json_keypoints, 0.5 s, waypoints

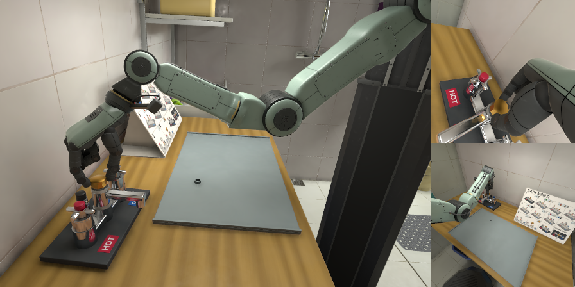R 699 -390 128, 0 0 -100, 98 -21 0, 16, tips 20 31 148, 20 79 150, 8 54 75, -13 52 67. Base. Camera 896 143 456, -67 -62 -41, -69 72 5
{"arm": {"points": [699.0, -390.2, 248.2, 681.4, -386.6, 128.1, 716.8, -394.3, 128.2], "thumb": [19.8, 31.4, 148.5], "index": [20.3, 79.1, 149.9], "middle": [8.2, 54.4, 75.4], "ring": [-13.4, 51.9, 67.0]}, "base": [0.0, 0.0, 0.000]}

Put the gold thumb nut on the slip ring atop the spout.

{"arm": {"points": [698.5, -390.3, 248.0, 678.8, -386.2, 128.0, 718.4, -394.8, 128.0], "thumb": [6.6, 29.9, 148.5], "index": [32.2, 81.2, 150.0], "middle": [8.2, 54.4, 80.2], "ring": [-13.4, 50.9, 70.2]}}
